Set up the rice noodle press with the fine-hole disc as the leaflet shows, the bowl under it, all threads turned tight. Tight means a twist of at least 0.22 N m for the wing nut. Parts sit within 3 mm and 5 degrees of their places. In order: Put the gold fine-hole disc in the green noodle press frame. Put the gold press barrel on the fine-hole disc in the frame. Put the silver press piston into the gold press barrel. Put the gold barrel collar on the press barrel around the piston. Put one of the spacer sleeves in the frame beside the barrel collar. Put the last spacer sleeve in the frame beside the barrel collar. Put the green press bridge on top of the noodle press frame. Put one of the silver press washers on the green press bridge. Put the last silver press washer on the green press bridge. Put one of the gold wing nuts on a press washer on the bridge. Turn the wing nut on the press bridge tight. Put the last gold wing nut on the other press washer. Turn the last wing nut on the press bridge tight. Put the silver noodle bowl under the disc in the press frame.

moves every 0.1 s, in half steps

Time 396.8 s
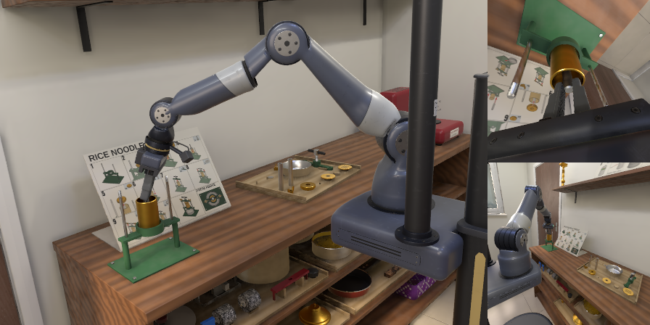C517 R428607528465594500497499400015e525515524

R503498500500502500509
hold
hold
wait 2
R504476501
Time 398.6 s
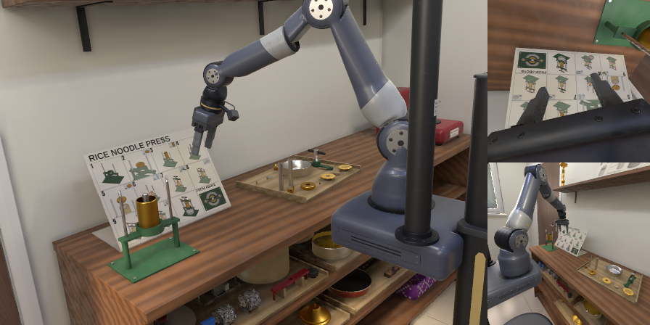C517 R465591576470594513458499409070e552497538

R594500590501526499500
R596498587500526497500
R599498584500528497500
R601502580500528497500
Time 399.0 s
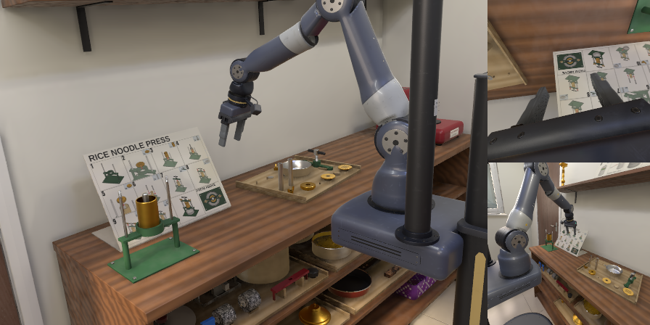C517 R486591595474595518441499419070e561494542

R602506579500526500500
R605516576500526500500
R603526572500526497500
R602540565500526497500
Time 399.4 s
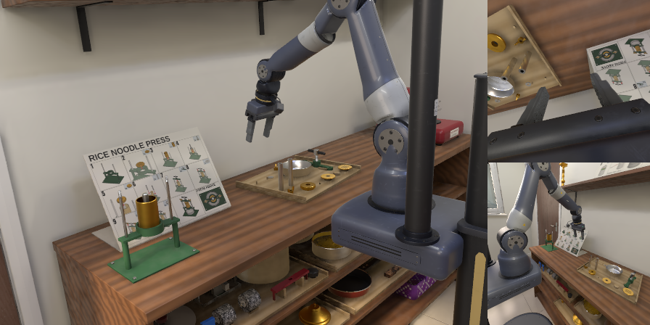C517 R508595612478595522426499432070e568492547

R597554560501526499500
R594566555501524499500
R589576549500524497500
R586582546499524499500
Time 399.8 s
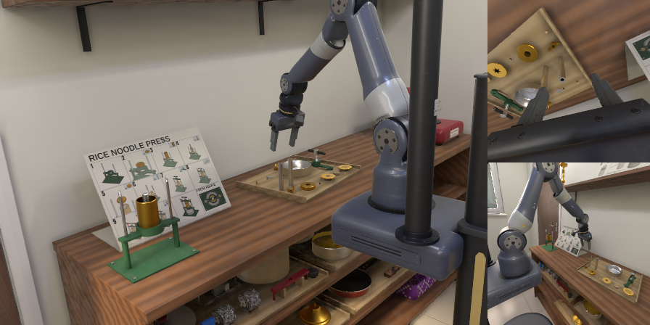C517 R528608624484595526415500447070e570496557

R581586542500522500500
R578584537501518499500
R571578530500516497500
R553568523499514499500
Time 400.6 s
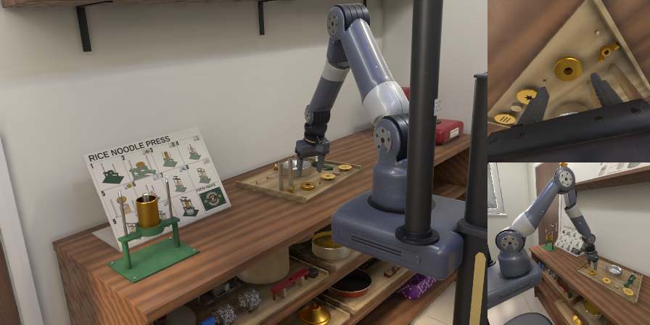C517 R550635635489596527407500464070e572508576

hold
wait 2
R499498499
R497500497
R499500499
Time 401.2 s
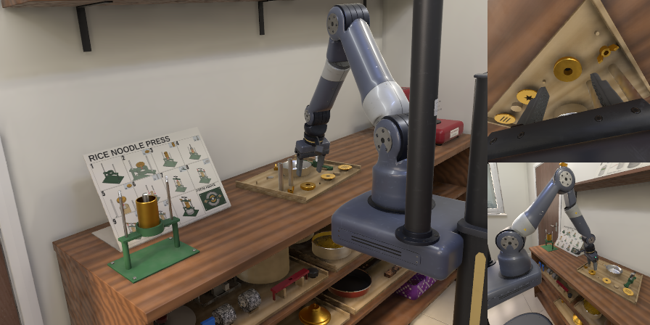C517 R549635635489596527407500464070e572508576

hold
hold
hold
R500526503
R497554506
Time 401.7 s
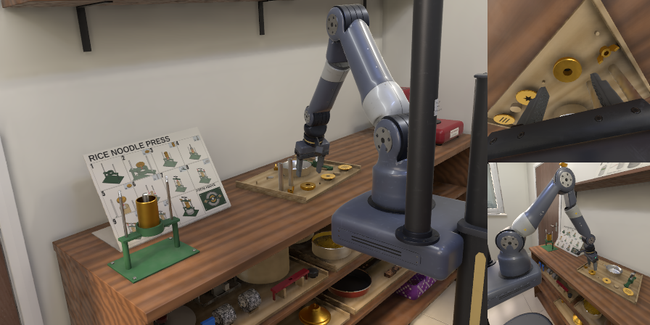C517 R549637635489596527407500464070e571509578

R497556506
R499544504
R500528503
R501516501
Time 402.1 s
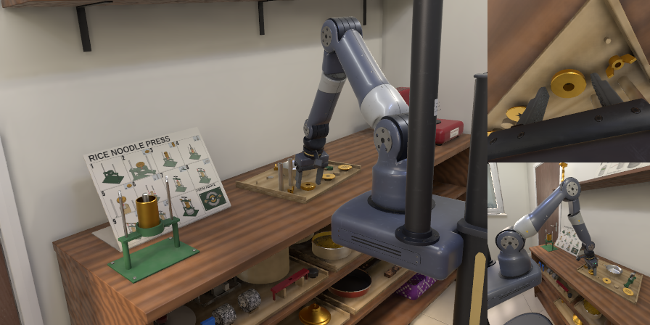C517 R548647636489596527407500464070e569516584

R500506500
hold
hold
hold
R501498499500500500475
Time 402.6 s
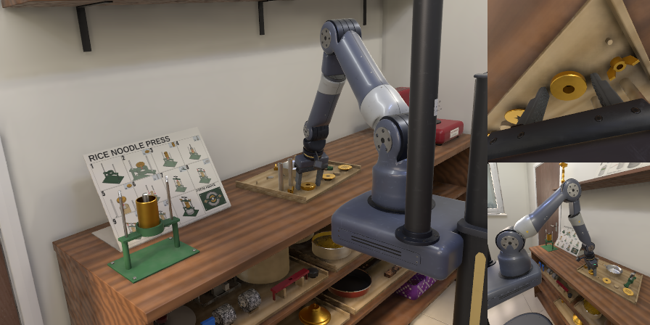C517 R548648636489596527407500464070e568517585

hold
hold
hold
hold
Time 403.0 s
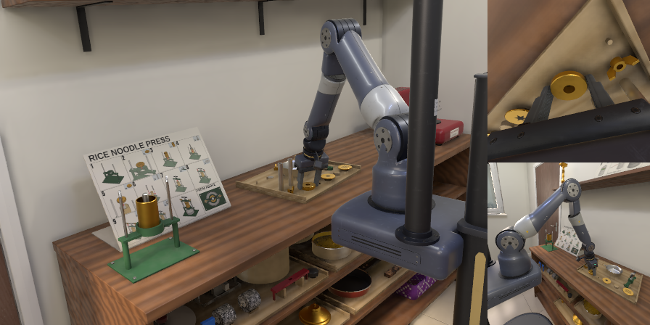C517 R548648636489596527407500464055e568517585

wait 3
R501488499
R500466497
R490438490500494500500
R474412475500488500500
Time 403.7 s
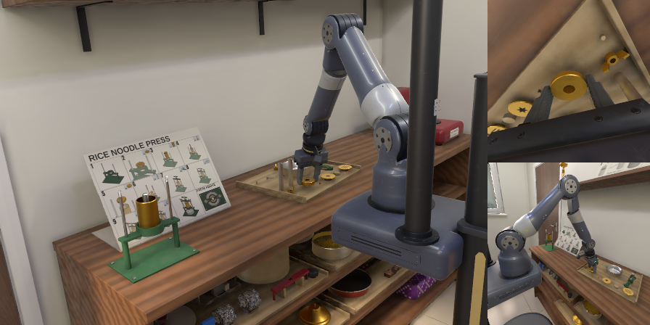C517 R548641636489596527407500463055e569512581

R457400461500484500500
R444400449500482500500
R437404442500478500500
R432406438500476500500
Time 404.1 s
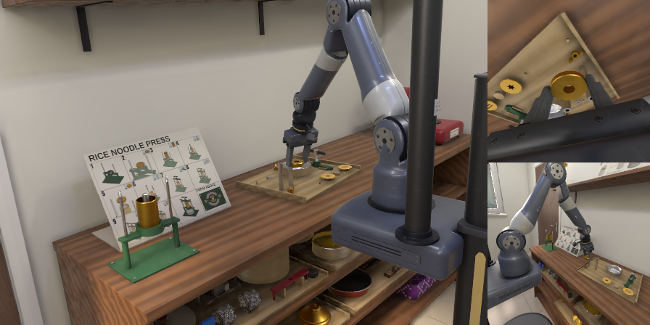C517 R536620625486596526413500450055e570499563

R431410436500476500500
R427414435499476501500
R424422432499476501500
R418428427499474501500
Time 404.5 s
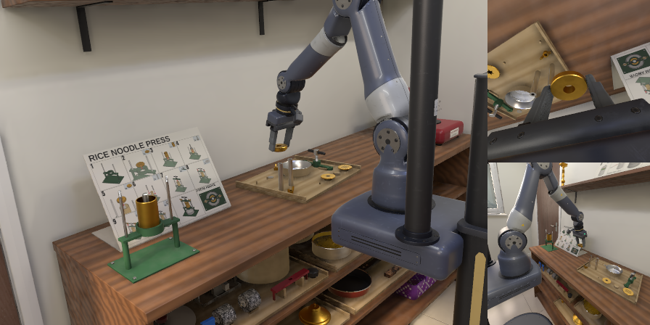C517 R521602611481596523423500436055e571492547

R414440422500474500500
R409452418500474500500
R406464415499474501500
R405476414499472501500
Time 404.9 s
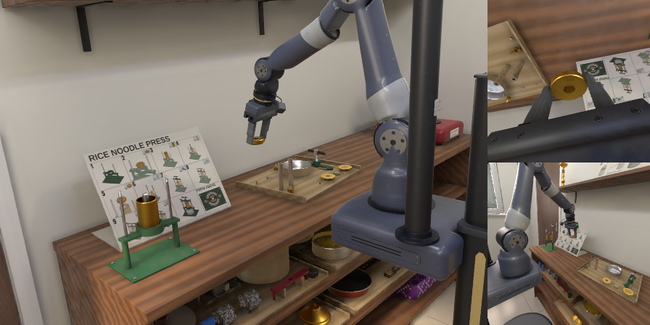C517 R501591594478596519437501422055e570490538

R404488413499472501500
R402496411499472501500
R402498411499474501500
R402498411499474501500
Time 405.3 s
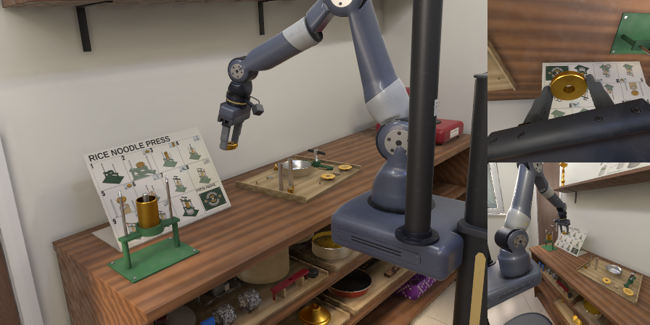C517 R481589575475596514454500411055e561492535

R404500413499474501500
R402500411500474503500
R405500411500474503500
R404498410499476501500
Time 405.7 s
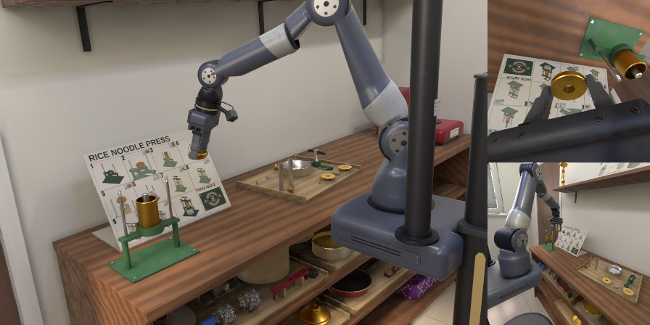C517 R459590555472596508472500404055e549497531

R405500414500478500500
R405504414500478500500
R411512417499478501500
R421524424499482501500
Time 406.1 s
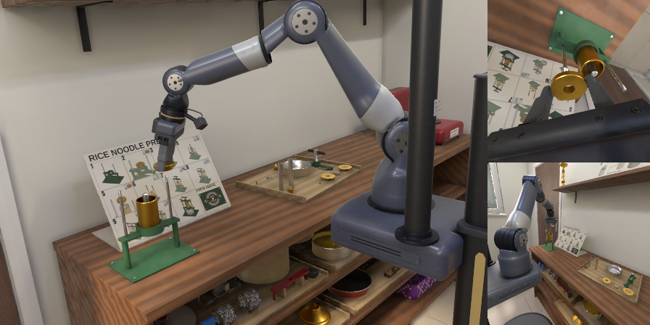C517 R439591537472596504488500401055e534506526

R438536440500486503500
R460546461500488503500
R481536482
R494516494499498501500
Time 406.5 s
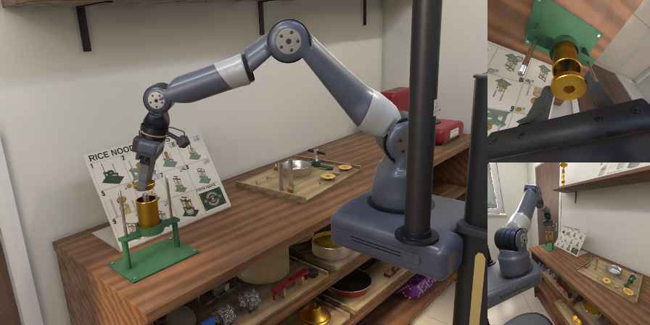C517 R429600527471596501497500400055e525515523

hold
hold
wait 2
R504498501
R507496501
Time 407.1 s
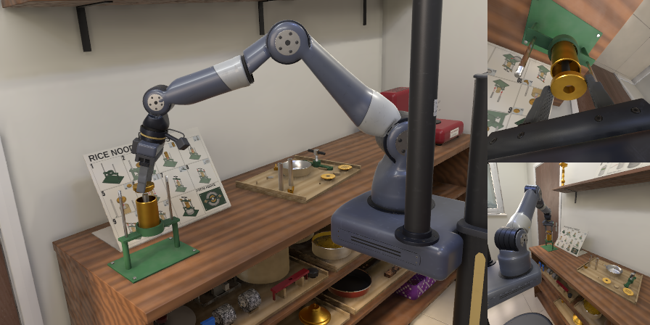C517 R428600527471596501497500400055e525515523

hold
hold
hold
R501504501
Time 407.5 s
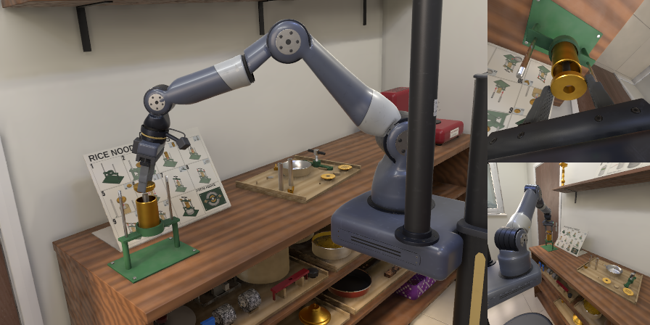C517 R429600528471596501497500400055e525515523

R501510501
R503512500
R503512500
R503516500
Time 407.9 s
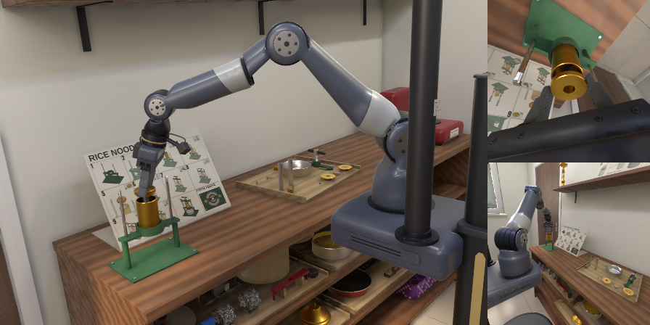C517 R429604528471596501497500400055e524516523

R503520500
R503520500
R503516500
hold
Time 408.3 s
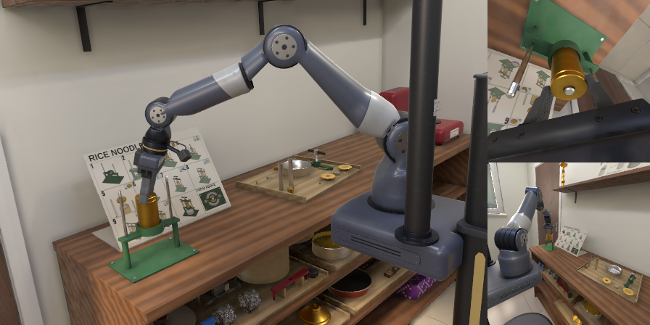C517 R429608528471596501497500400055e523517524

hold
R503498500
hold
R503500500500500500511
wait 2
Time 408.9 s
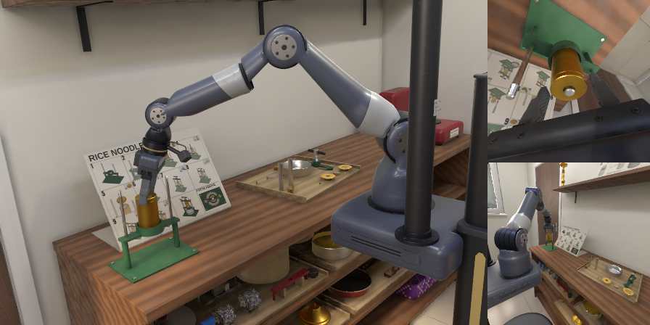C517 R429608528471596501497500400066e523517524

hold
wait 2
R504474501
R507450507500504500470
R525432526500510500500
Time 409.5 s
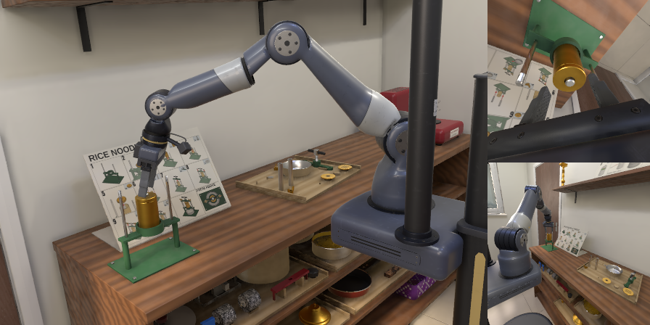C517 R430602529471596502495500400059e525515524

R548430549500514503500
R568446571500518503500
R579468588500522500500
R585488593500522500500
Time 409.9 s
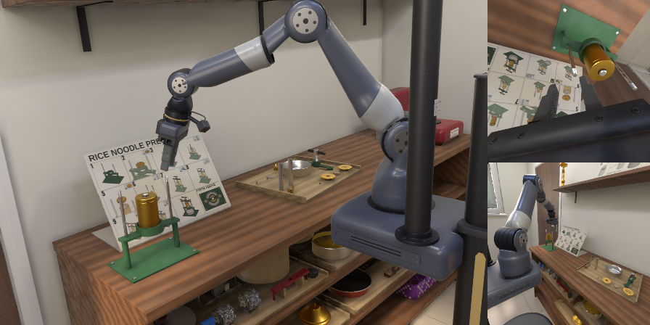C517 R444592545470595506480500402036e537504528

R587496595501524501500
R587498595500526500500
R587498595500526500500
R588498596500526500500
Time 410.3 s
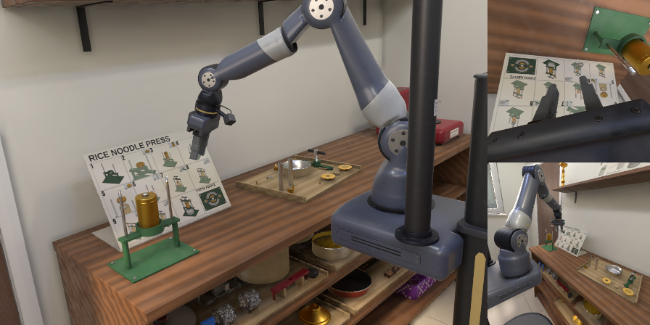C517 R463592566471595511462499407036e549497534

R589498595503526500500
R589498595503528500500
R588498596501528501500
R588500596500528500500
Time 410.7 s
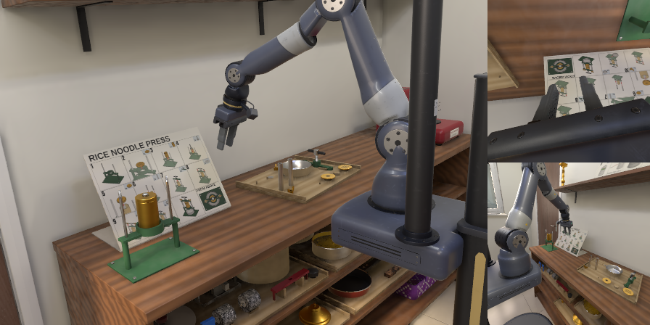C517 R482592587473595518444499417036e559493539

R588500596501528499500
R588498596503528500500
R587500595503526500500
R587510592501526501500
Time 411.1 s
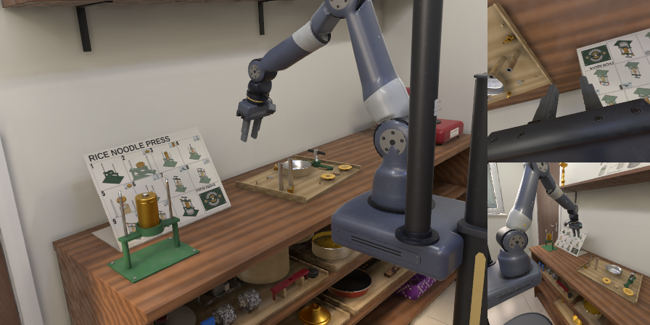C517 R501592607477594523428500430036e566492544

R587522592501526501500
R582540588501524499500
R575556583501522499500
R568570574503520500500
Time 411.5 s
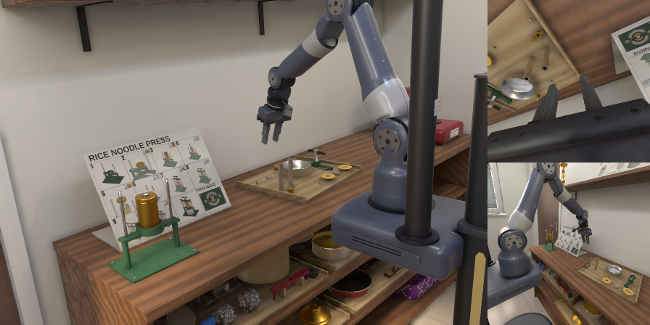C517 R518602626481594527417500444036e568495554

R558574561503518500500
R542568543503514500500
R523556528503510500500
R512532511500506500500
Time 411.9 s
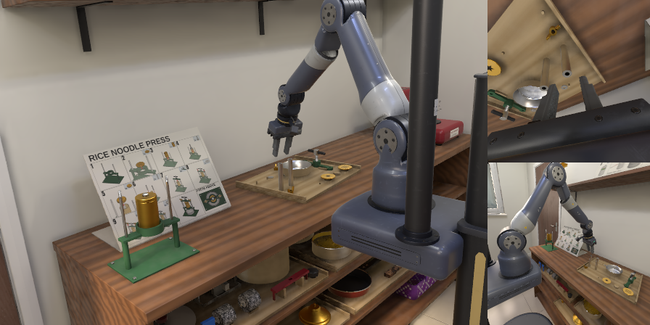C517 R525616635484594530412500452036e566501565

R504510504
hold
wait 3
R500498497
R499500496
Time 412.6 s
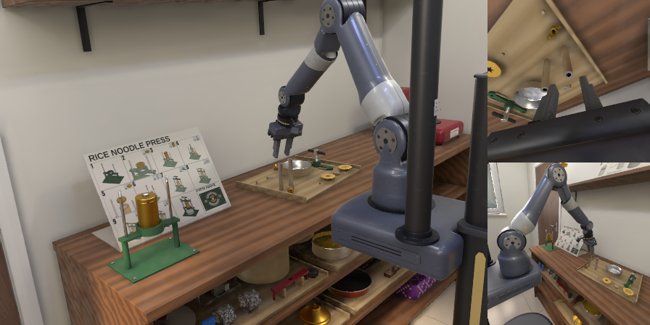C517 R525616635484594530412500453036e566502566

hold
hold
hold
R499530504
